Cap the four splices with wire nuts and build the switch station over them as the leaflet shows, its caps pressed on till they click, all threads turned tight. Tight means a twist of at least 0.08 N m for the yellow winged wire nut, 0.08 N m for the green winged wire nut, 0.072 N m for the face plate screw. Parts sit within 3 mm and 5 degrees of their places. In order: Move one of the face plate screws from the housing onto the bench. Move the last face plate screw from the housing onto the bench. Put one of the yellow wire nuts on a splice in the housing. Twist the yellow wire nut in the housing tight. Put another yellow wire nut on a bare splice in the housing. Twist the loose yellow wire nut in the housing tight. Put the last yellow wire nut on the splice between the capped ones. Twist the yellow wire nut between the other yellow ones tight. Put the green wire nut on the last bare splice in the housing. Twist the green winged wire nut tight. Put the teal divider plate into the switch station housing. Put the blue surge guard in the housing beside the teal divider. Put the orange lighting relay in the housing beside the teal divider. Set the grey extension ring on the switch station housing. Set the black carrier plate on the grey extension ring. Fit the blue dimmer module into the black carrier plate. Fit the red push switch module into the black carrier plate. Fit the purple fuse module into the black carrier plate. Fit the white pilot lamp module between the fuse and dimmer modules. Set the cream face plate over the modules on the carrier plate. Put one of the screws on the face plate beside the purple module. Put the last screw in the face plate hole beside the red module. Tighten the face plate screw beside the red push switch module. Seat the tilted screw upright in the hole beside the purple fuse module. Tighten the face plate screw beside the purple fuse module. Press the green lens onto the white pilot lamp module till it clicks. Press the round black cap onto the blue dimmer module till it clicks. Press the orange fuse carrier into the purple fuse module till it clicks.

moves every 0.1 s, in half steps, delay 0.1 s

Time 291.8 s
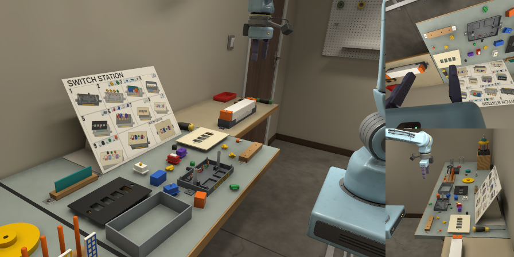C520 R549526474500600500446500416072e622466436

hold
R489504491
R474508477500500500491
R455522463
R442540452500500500485
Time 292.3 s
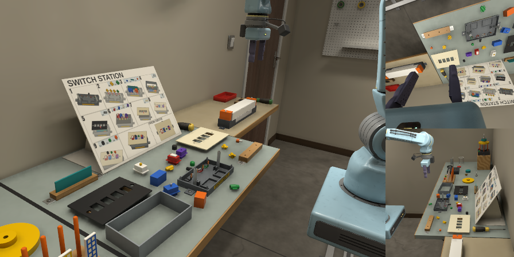C520 R544528470500600500446500416063e618466436

R435554447
R437558448500500500481
R439562450
R440568452500498500487
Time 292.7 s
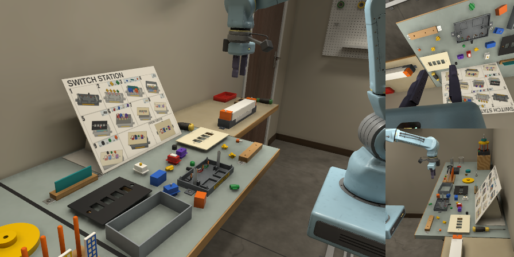C520 R530541458500600500446500416038e606469436

R444570454
R446572454500500500497
R448574457
R450578461
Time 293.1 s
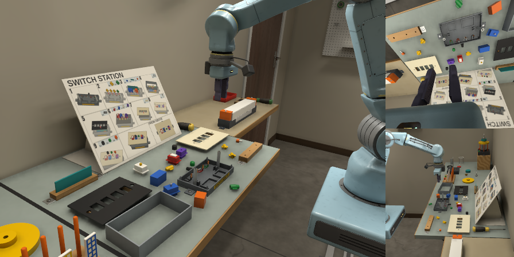C520 R519557448501600500446500416029e593474435

R454582461
R457584466
R463586470
R468590475
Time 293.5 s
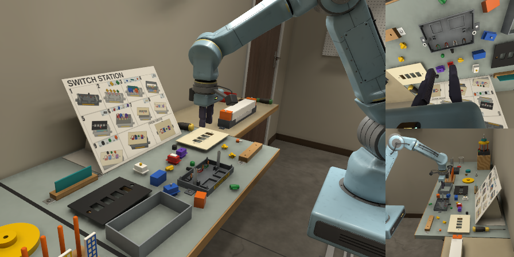C520 R509575441501600500446500416029e579482433

R474594477
R478596482
R485588488
R493574493
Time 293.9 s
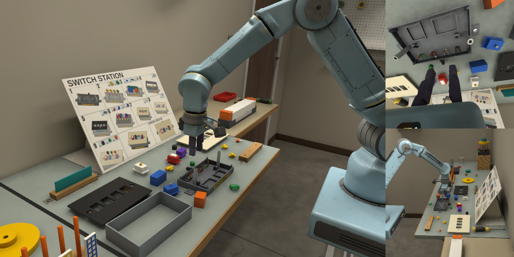C520 R505596437501600500446500416029e567492431

R498546498
R500520500
hold
hold
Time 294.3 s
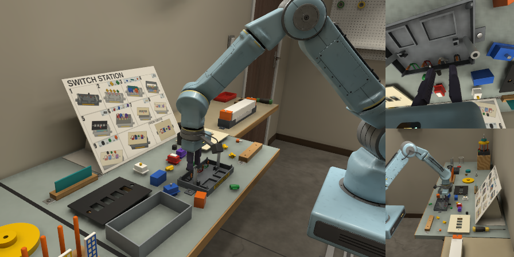C520 R504602436500600500446500416029e564495431

hold
R500506500502498500500
R500512500
R500516500500498502500
R502516502
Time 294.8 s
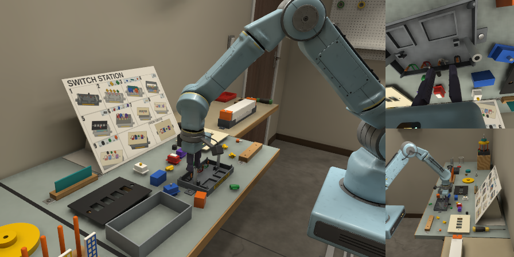C520 R504604436500600500447500415029e563496431

hold
hold
hold
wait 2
R498510498
